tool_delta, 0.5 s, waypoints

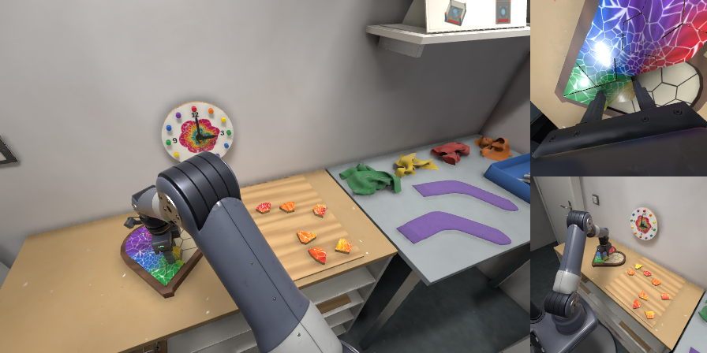R -296 662 439, 1 100 -1, -26 1 96, 52. Base. Camera 709, 0 63 78, 100 0 0

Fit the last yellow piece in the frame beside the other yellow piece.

R500500498500500500515 B500500500
